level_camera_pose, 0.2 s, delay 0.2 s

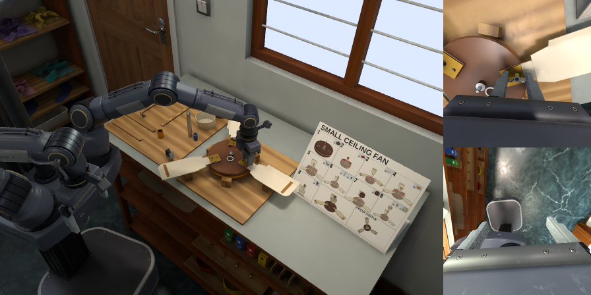R -345 801 603, 0 100 0, -39 0 -92, 110. L 94 1096 1069, 2 100 1, 44 0 -90, 32. Base. Camera 1201, -1 69 72, 100 1 0
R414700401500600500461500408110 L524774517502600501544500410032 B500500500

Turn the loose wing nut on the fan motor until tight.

L523774517500600502449502414000
